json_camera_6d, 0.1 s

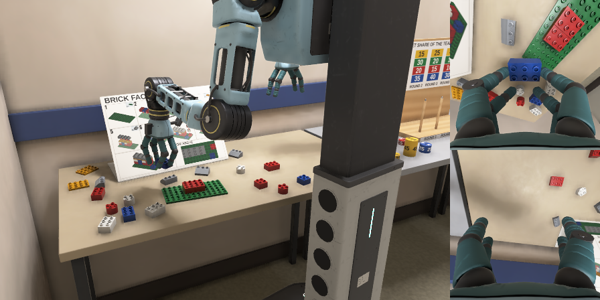R 226 -221 1312, 1 94 35, -84 20 -51, 112, tips 19 -66 131, 19 66 131, -19 66 131, -19 -66 131. L -201 34 1076, -6 95 29, 77 23 -60, 43, tips 18 29 131, 19 -30 131, -19 -22 130, -19 22 130. Base. Camera 510, -2 -94 -35
{"right": {"position": [0.226, -0.221, 1.312], "rotation": [0.547, 0.282, -0.788, -0.837, 0.201, -0.509], "gripper": 0.112, "thumb": [0.019, -0.066, 0.131], "index": [0.019, 0.066, 0.131], "middle": [-0.019, 0.066, 0.131], "ring": [-0.019, -0.066, 0.131]}, "left": {"position": [-0.201, 0.034, 1.076], "rotation": [0.640, -0.191, 0.744, 0.766, 0.230, -0.600], "gripper": 0.043, "thumb": [0.018, 0.029, 0.131], "index": [0.019, -0.030, 0.131], "middle": [-0.019, -0.022, 0.130], "ring": [-0.019, 0.022, 0.130]}, "base": [0.000, 0.000, 0.000]}

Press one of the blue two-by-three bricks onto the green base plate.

{"right": {"position": [0.226, -0.221, 1.312], "rotation": [0.547, 0.282, -0.788, -0.837, 0.202, -0.509], "gripper": 0.112, "thumb": [0.019, -0.066, 0.131], "index": [0.019, 0.066, 0.131], "middle": [-0.019, 0.066, 0.131], "ring": [-0.019, -0.066, 0.131]}, "left": {"position": [-0.181, 0.058, 1.072], "rotation": [0.868, -0.108, 0.485, 0.493, 0.310, -0.813], "gripper": 0.029, "thumb": [0.018, 0.025, 0.130], "index": [0.019, -0.023, 0.130], "middle": [-0.019, -0.022, 0.130], "ring": [-0.019, 0.022, 0.130]}, "base": [0.000, 0.000, 0.000]}
